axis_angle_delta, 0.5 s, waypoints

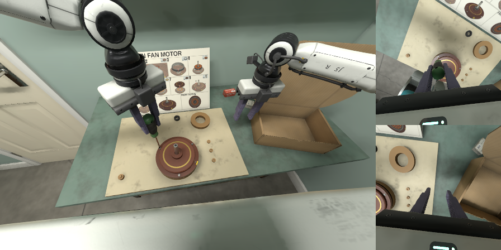R 456 -267 130, 1 0 -100, 1 -100 0, 50. L 380 87 215, 0 0 -100, 64 -77 0, 32. Base. Camera 142 -7 531, 59 -5 -81, -9 -100 0

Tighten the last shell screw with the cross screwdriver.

right position: 0.0 0.0 0.0
left position: 0.0 0.1 -0.3; rotation: 0.00 0.00 -1.00 59.9; gripper: 2.3
base: 0.0 0.0 0.0
